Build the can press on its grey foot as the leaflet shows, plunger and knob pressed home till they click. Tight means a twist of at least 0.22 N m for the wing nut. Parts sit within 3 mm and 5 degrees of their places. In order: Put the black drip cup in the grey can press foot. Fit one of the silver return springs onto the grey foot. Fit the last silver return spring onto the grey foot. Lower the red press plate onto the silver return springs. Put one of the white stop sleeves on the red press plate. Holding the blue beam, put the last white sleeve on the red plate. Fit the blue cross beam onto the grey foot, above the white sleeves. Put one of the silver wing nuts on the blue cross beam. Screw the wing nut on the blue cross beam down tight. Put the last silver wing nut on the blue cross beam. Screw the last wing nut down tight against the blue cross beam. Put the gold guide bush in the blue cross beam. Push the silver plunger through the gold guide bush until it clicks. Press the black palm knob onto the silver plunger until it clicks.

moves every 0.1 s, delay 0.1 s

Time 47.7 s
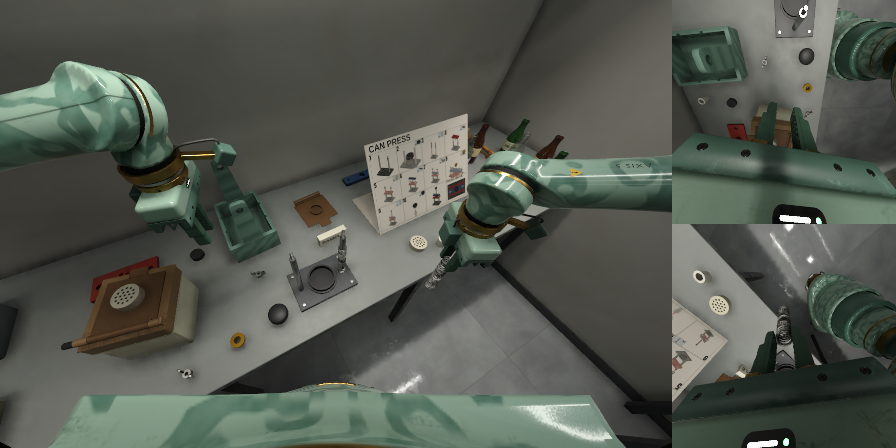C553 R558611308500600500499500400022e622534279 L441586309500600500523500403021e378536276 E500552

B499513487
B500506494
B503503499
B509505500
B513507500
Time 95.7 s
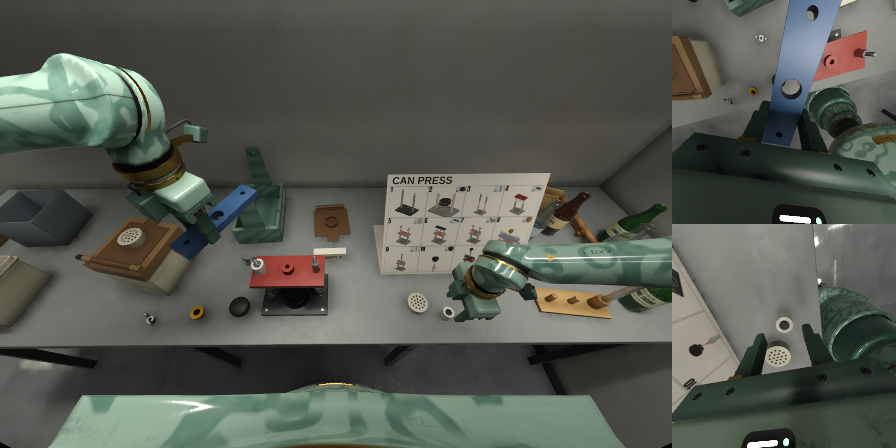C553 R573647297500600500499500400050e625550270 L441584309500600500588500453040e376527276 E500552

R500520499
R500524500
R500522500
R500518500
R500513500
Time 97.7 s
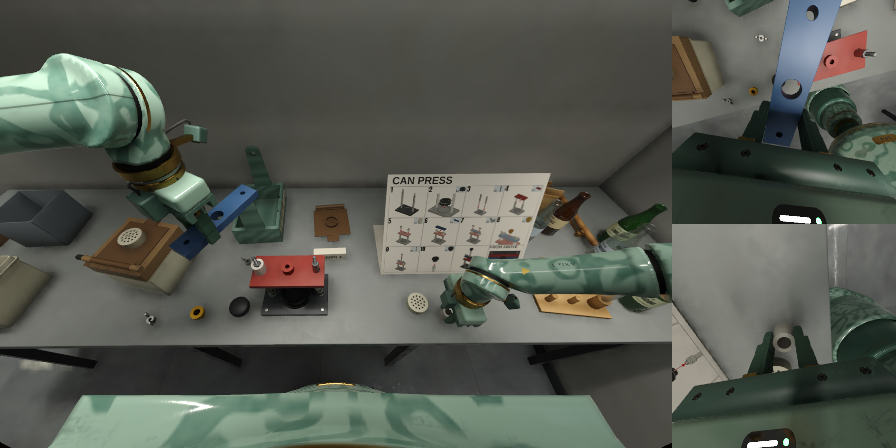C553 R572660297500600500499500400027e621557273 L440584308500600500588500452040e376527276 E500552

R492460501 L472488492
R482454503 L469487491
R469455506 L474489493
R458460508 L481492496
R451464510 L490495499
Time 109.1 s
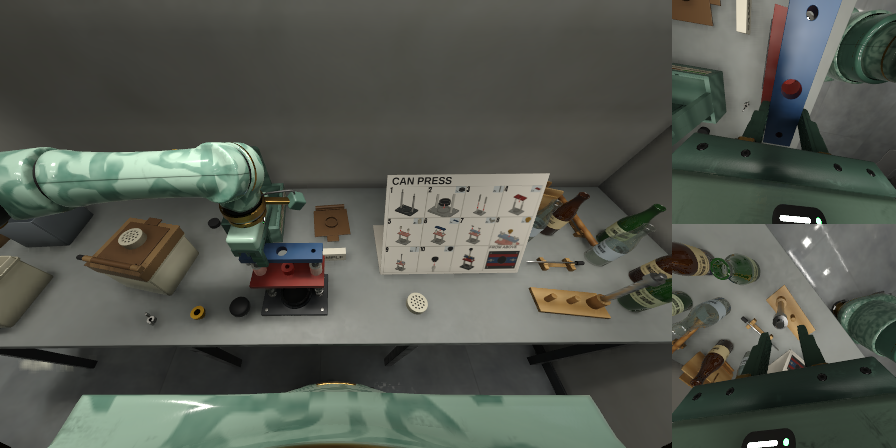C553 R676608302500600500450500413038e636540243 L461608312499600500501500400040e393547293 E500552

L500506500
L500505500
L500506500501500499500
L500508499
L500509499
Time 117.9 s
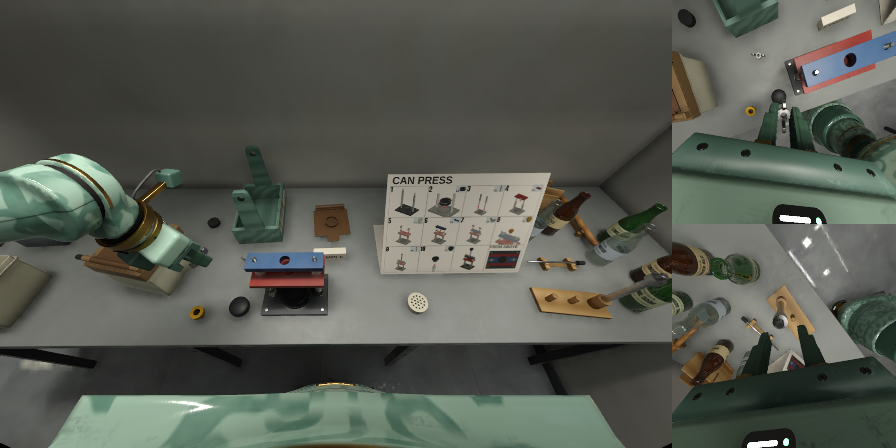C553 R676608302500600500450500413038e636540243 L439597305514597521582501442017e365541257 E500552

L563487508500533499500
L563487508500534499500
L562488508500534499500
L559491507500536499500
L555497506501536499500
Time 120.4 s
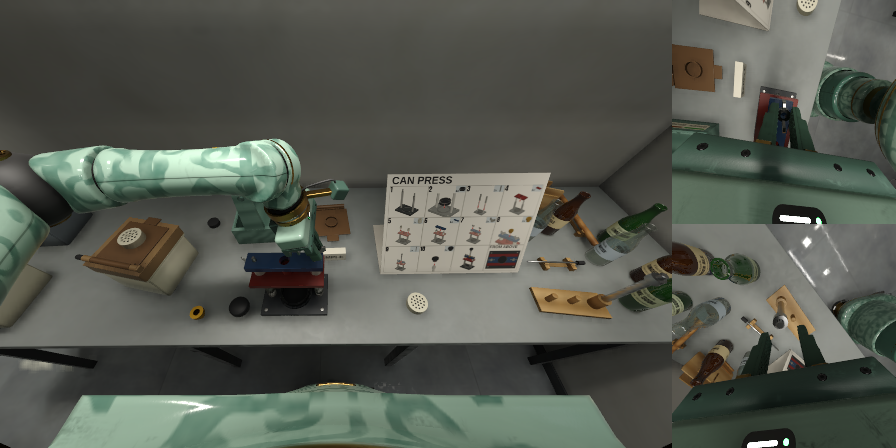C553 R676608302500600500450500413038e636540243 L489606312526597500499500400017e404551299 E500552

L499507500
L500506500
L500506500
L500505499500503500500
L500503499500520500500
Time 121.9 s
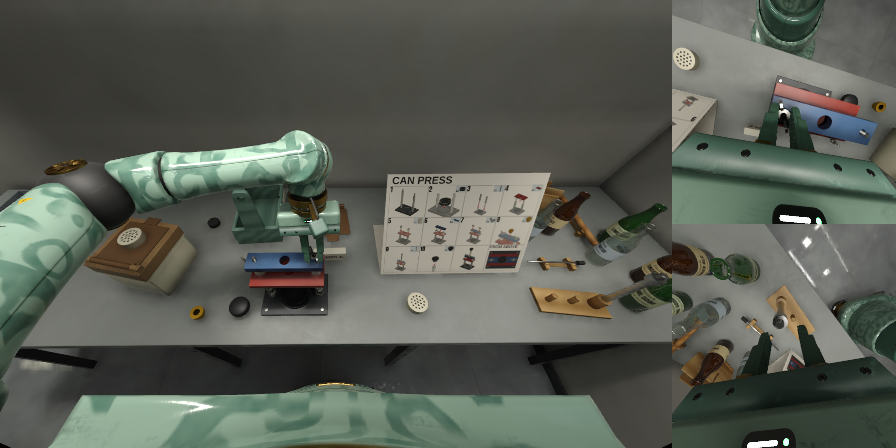C553 R676608302500600500450500413038e636540243 L487611311499596474400500503016e419557304 E500552

L500501501
L500501501501502499500
hold
L500500500500500500500
hold
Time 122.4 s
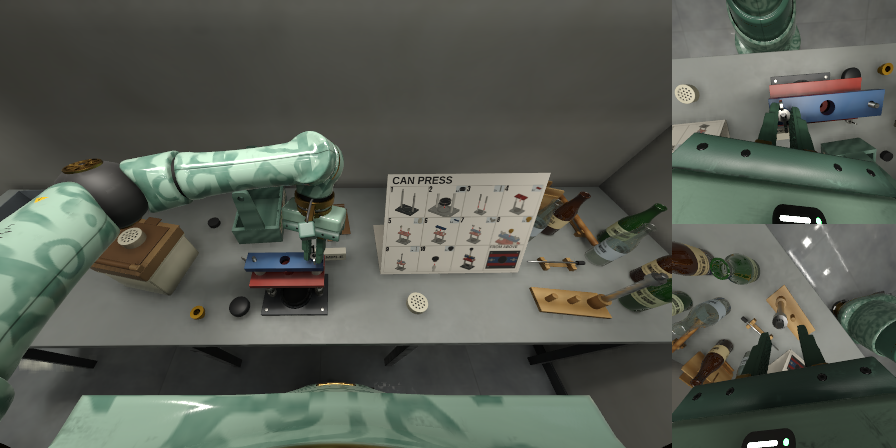C553 R676608302500600500450500413038e636540243 L487611311492597475404500529016e421557304 E500552

hold
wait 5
L500500500500500500528
hold
hold
hold
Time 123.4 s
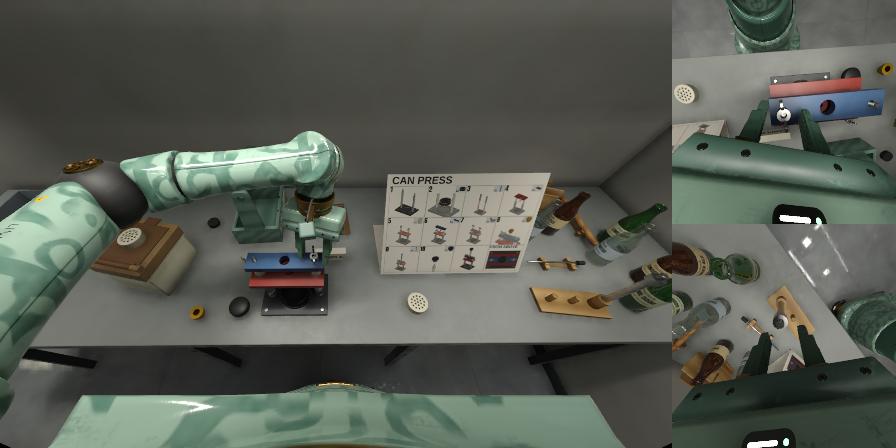C553 R676608302500600500450500413038e636540243 L487611311492597475404500529044e422557304 E500552

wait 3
L500500500505500498500
L501501502512500496500
L501501502516500495500
L500500502516500495500
L500500501512500496500
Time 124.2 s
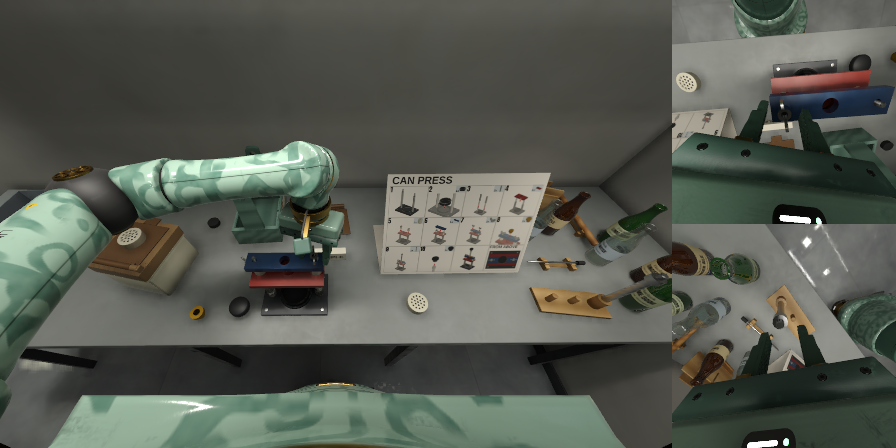C553 R676608302500600500450500413038e636540243 L487611312498600493404500529044e418559303 E500552

hold
hold
hold
hold
L499499498500499500500
L493499491500492500500
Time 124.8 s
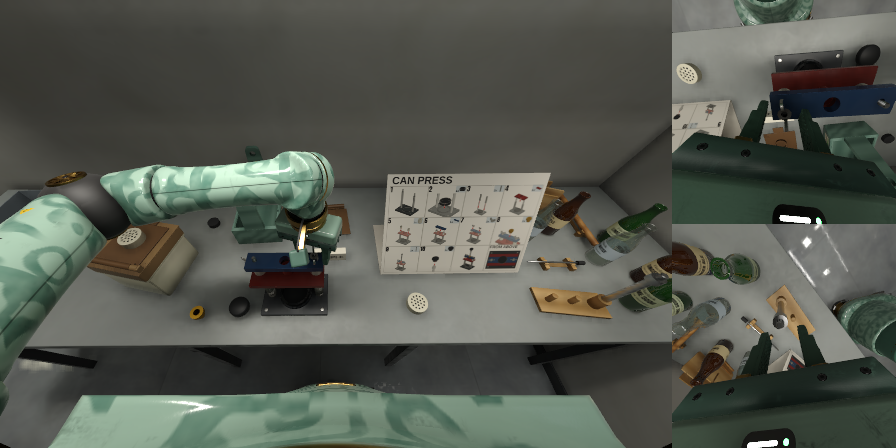C553 R676608302500600500450500413038e636540243 L487612312500600500404500529044e415560302 E500552

L486500484500485500500
L481500485500483500500
L479500491500482500500
L481500500500482500500
L485500508499482500500
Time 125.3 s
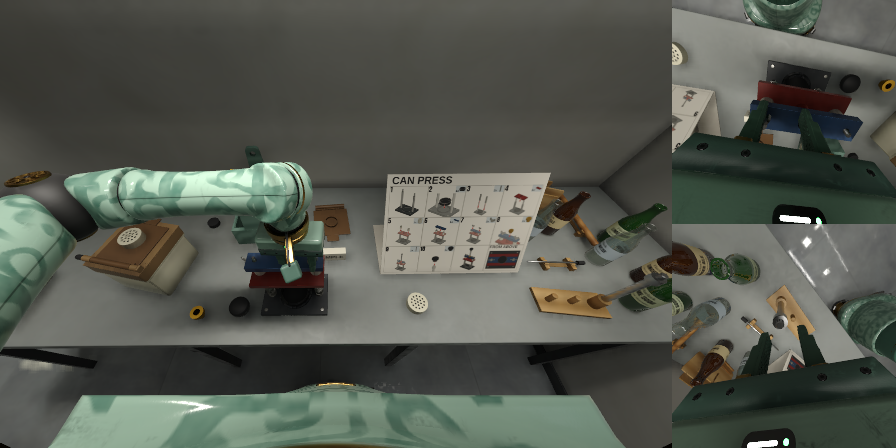C553 R676608302500600500450500413038e636540243 L479612307501600501400501501044e407558299 E500552

L490500512499482501500
L495500514500482501500
L503500515500482500500
L509499514500482500500
L516499509500483500500
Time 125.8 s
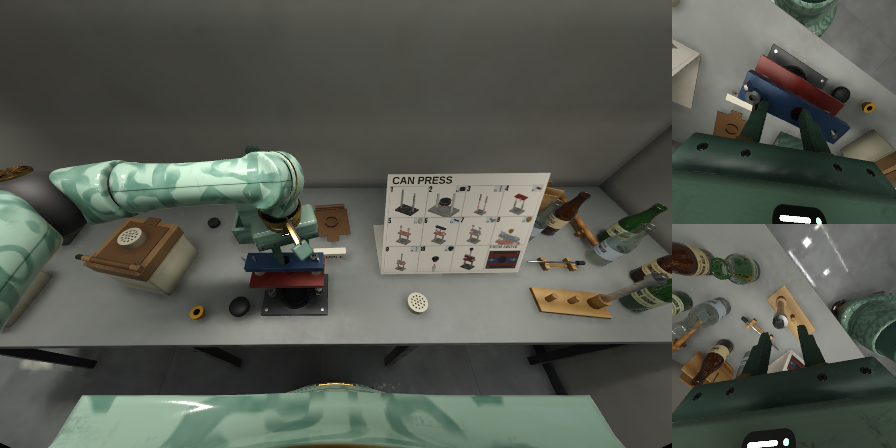C553 R676608302500600500450500413038e636540243 L477612314500600500406500467044e405556299 E500552

L520500502500483500500
L520500492500482500500
L517500484500482500500e514499505
L515499479500483500500
L512499477500483500500
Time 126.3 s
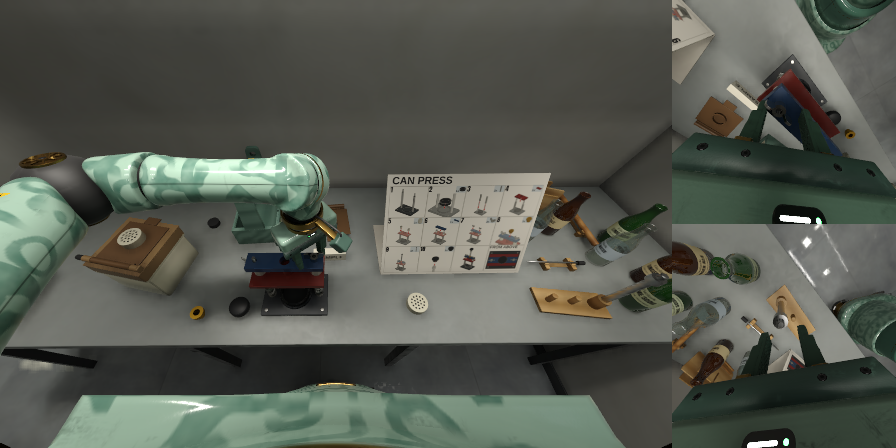C553 R676608302500600500450500413038e636540243 L486612311500600500422500437044e413554303 E500552

L504500477500482500500
L495500480500482499500
L487500486499483499500
L483500494499482500500
L484500501500482500500
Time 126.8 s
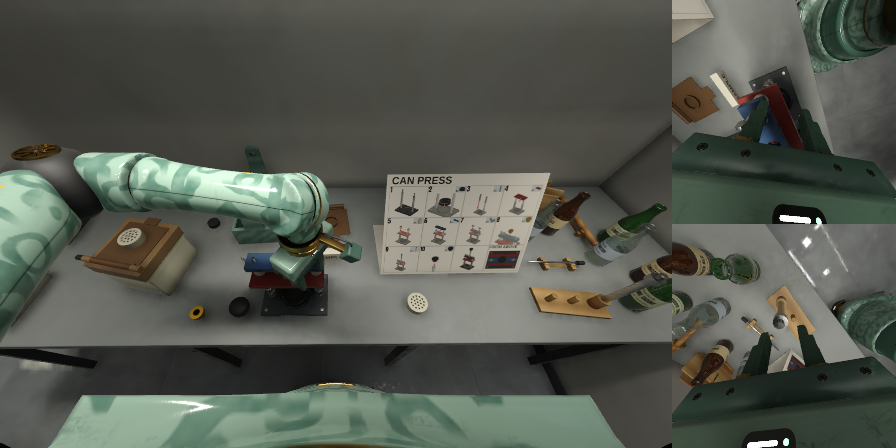C553 R676608302500600500450500413038e636540243 L485612302501600500447501415044e413551303 E500552

L486500505500482500500
L490500511500482500500
L496500516500482500500
L504500518500483501500
L512499517500483501500
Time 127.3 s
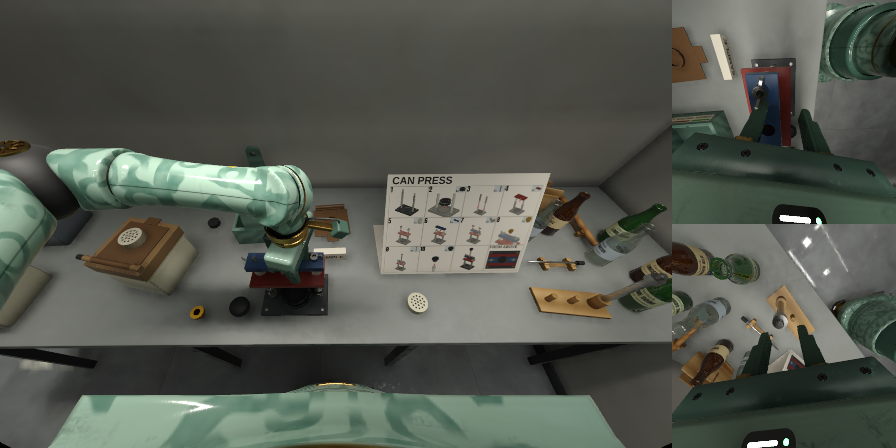C553 R676608302500600500450500413038e636540243 L480612307501600500479501402043e408549302 E500552

L518499512500482500500
L522500505500482500500
L525500499500482500500
L525499496501482499500
L519500489501483499500
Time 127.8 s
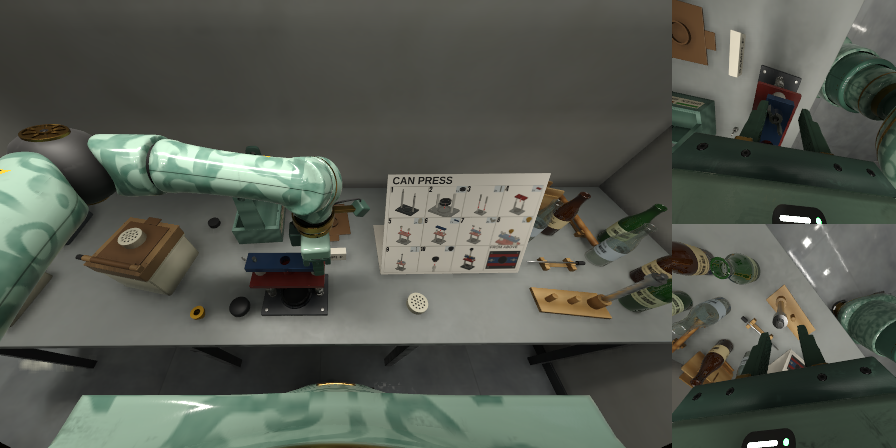C553 R676608302500600500450500413038e636540243 L491612310500600500513500401044e419546305 E500552

L511500483500483500500e511498503
L501499481499483500500
L493499483500482500500
L489500488500482500500
L487500492499482500500
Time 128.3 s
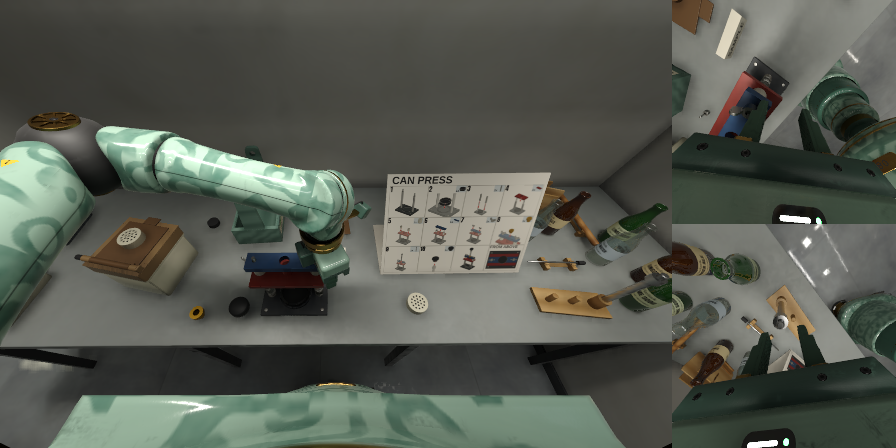C553 R676608302500600500450500413038e636540242 L494612303500600501542501409044e423543306 E500552

L484500500500482500500
L484500508500482500500
L489500516500482500500
L495500521500482500500
L503500522500483500500
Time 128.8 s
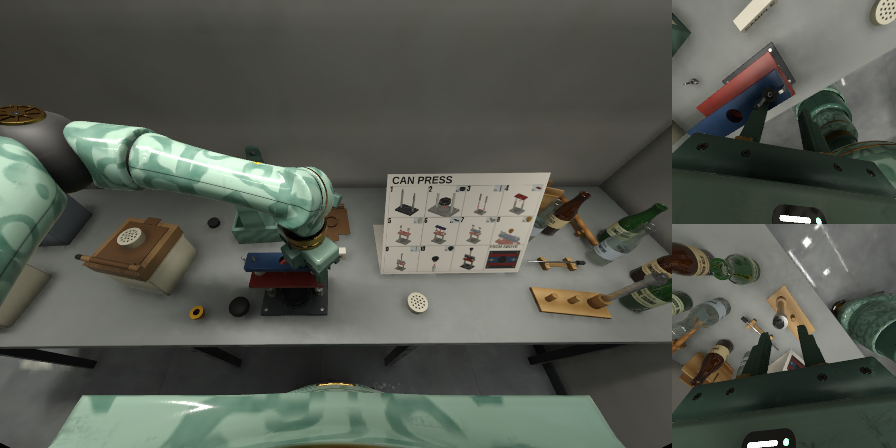C553 R676608302500600500450500413038e636540243 L487612306500600501572500431044e416541305 E500552

L510500520500483500500
L515499519500482500500
L518499516501482500500
L520500507501483500500
L520500498500483500500
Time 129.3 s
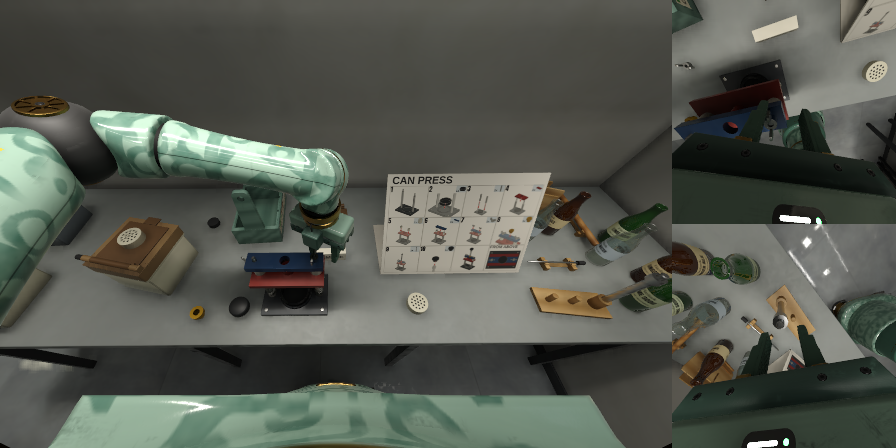C553 R676608302500600500450500413038e636540242 L494612315500600500591500459044e423539306 E500552

L514499490500482500500
L507499485500482499500e504497500
L501500482500483499500
L497500483500483500500
L490500487500482500500
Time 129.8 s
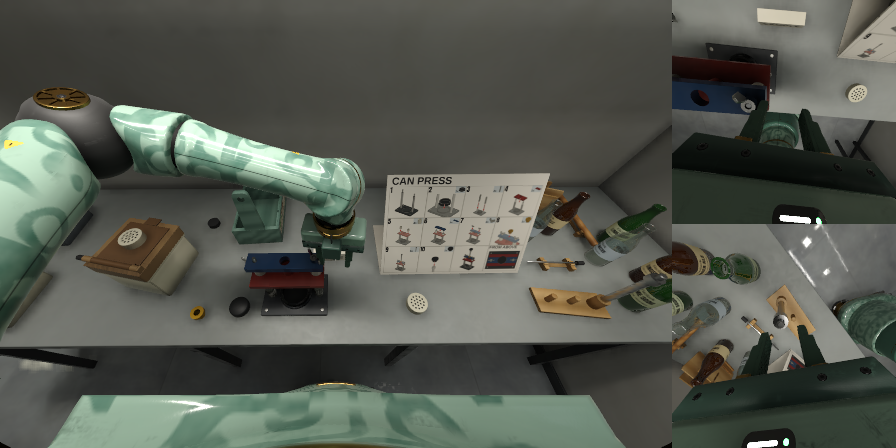C553 R676608302500600500450500413038e636540243 L498613310500600501600500491044e429537307 E500552

L484500494500482500500
L480500503500482500500
L480500510499482500500
L484500516499482500500
L490500521500482500500
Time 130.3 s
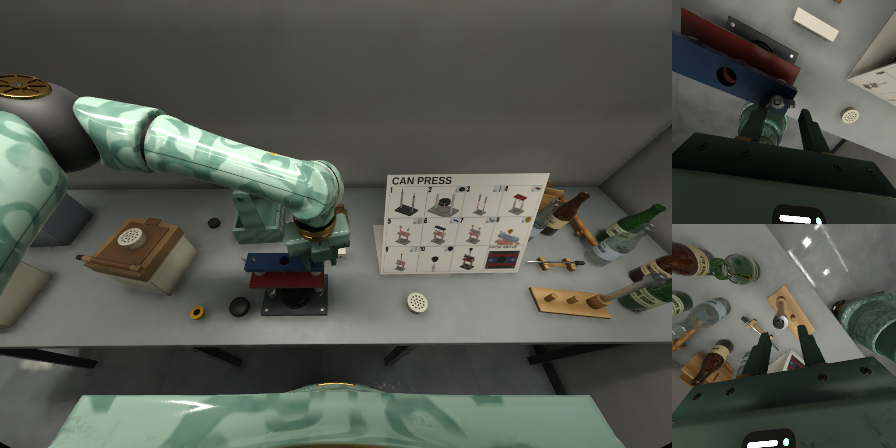C553 R676608302500600500450500413038e636540243 L490613310500600500597500525044e422534306 E500552

L495499524501482500500
L498499523500484500500
L500500514500491500500
hold
hold
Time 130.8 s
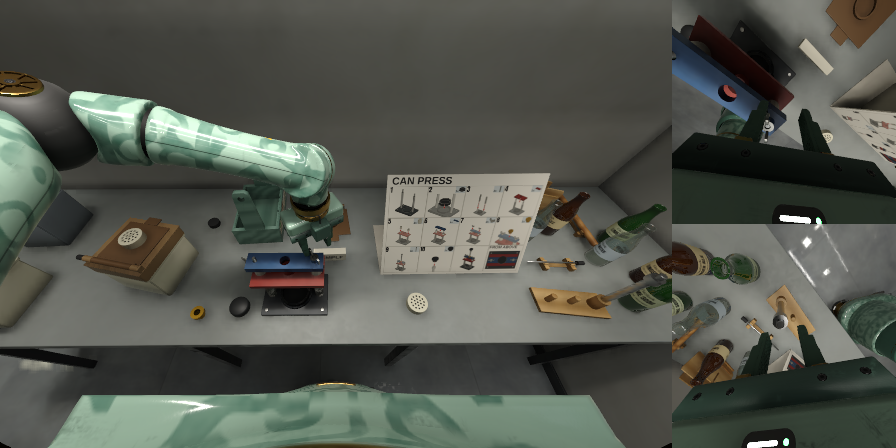C553 R676608302500600500450500413038e636540243 L488613320501600500587499549044e421533306 E500552

L500500500500500500500
hold
L500499498
L499499491
L498500484500500500496
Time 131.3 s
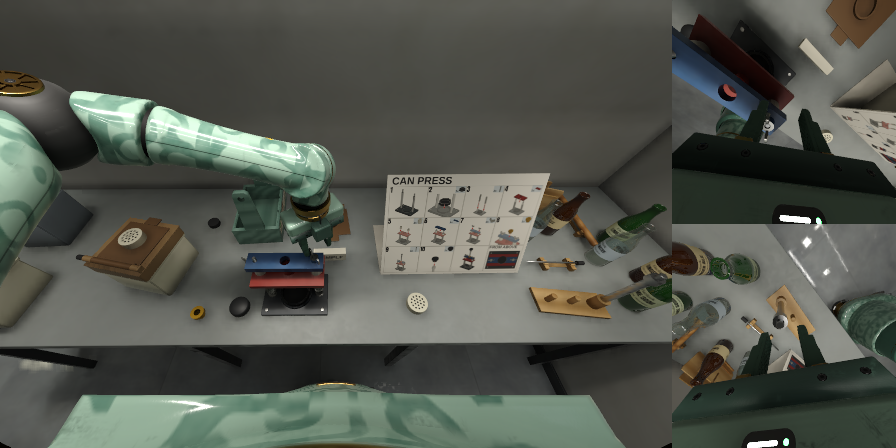C553 R676608302500600500450500413038e636540243 L488613319500600500587499549044e421533306 E500552

L497500482
L498499485500501500460
L499499491
hold
hold
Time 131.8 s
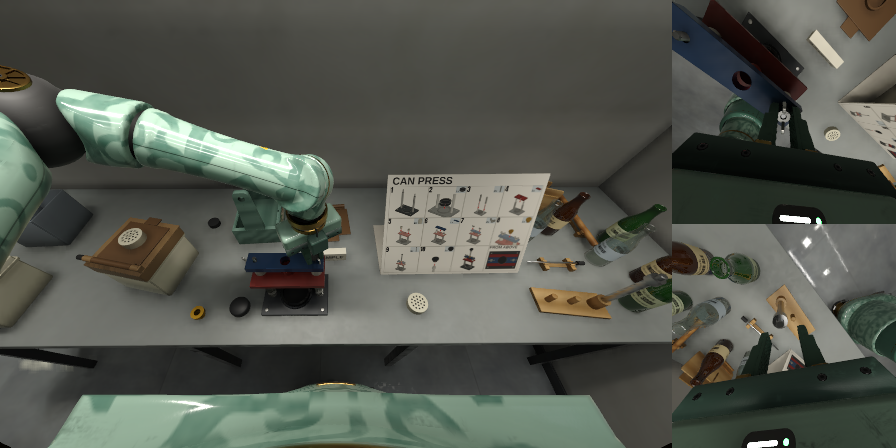C553 R676608302500600500450500413038e636540243 L487613313500600501587500549017e420532305 E500552

L501499497500503500500
L502499497500521500500
L502499497500540500500
L501499498499548499500e495516500
L501499498499550499500
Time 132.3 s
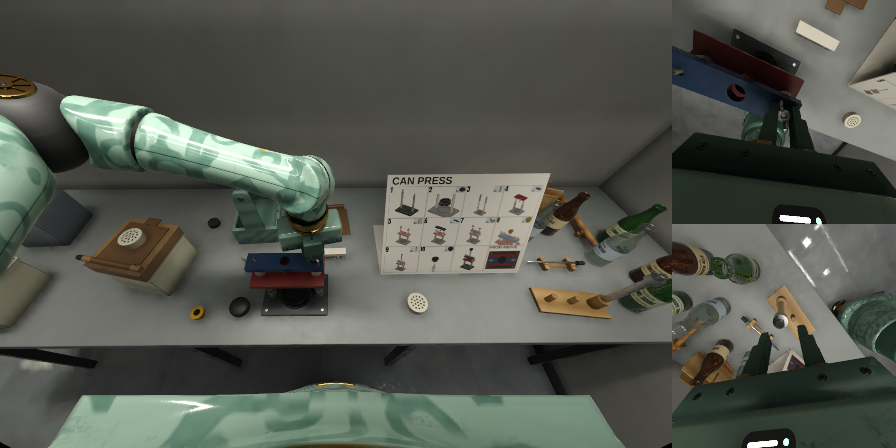C553 R676608302500600500450500413038e636540243 L487613313500600501599500511016e420534305 E500552

L501499498500550500500
L500499498500550500500
L500499498500550500500
L500499499500550500500
L500499499500549500500
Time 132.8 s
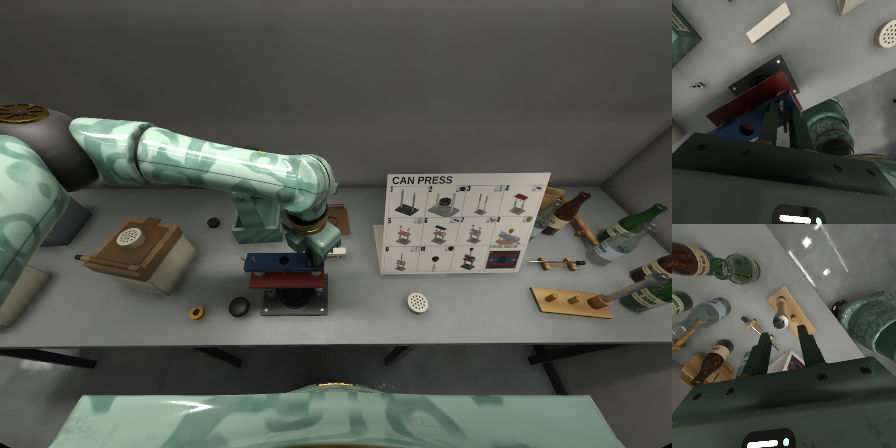C553 R676608302500600500450500413038e636540242 L487613312500600501568501427016e417540305 E500552

L500499499500548500500e496516498
L500499499500547500500
L500499499500547500500
L500499500500546500500
L500499500500545500500
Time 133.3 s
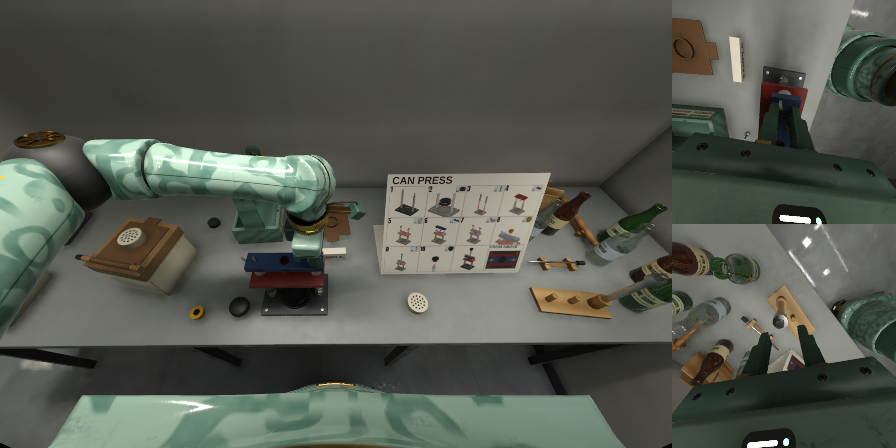C553 R676608302500600500450500413038e636540243 L487613312500600500486500401016e416548305 E500552

L499499500501544500500
L500499500501540499500
L500499500501526499500
hold
hold
